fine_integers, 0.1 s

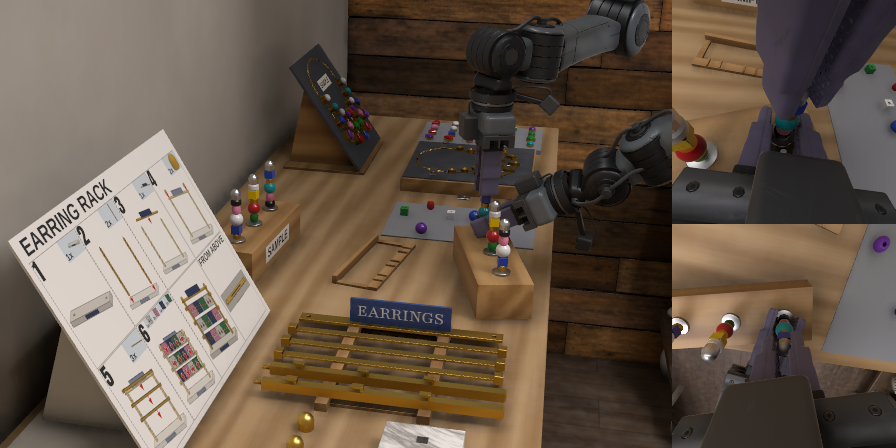R 257 3 139, 0 0 -100, 24 -97 0, 15. L 258 3 74, 83 -26 -50, -30 -95 0, 26. Base. Camera 364 1515 655, 8 -93 -36, -100 -9 1
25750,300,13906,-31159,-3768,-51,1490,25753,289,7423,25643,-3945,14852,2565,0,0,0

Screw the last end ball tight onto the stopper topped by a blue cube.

25767,304,13930,-31234,3478,65,0,25762,306,7423,25649,-3961,14820,0,1,5,0
